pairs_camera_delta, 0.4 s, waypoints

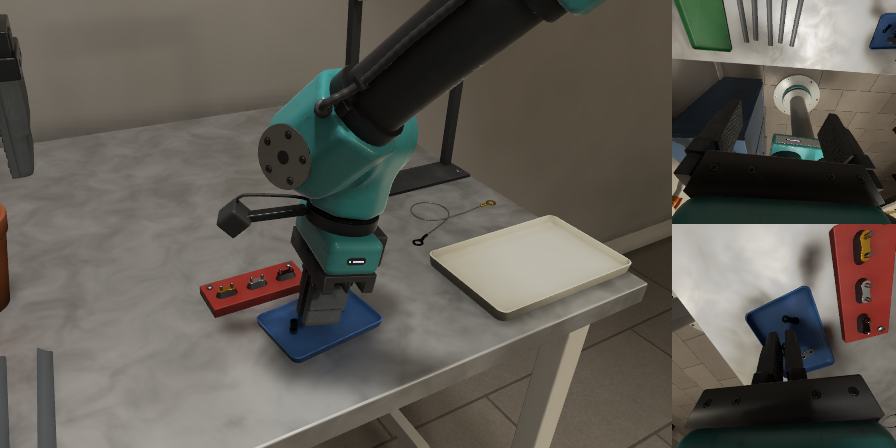R -17 86 619, -21 87 44, -36 -49 79, 7. L -215 -34 298, -4 86 51, 92 -17 37, 94. Camera 423, 4 -86 -51

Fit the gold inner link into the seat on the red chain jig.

R: position x=-41 y=-39 z=-5 rotation rx=-0.1 ry=+0.0 rz=+0.0 grip=-7 | L: position x=+0 y=+0 z=+0
